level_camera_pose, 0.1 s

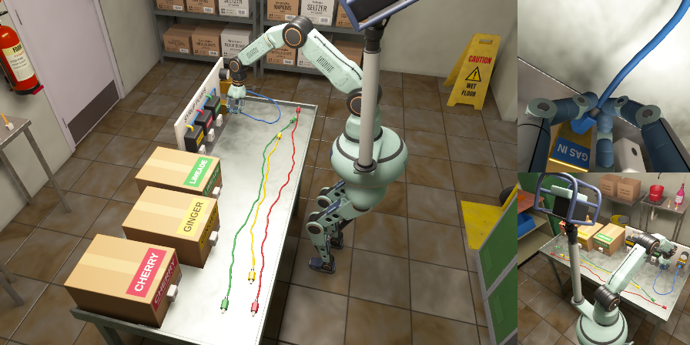R -120 1095 1592, -11 99 -6, -9 -7 -99, 4, tips 0 -16 145, 2 4 145, -7 6 143. Base. Camera 1154, 0 69 72, 100 0 0
R470774648489599494491493401004t500500500i500500500m500500500 B500500500

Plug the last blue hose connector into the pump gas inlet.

R470774648489599494491493401024t500490501i519508501m485507503
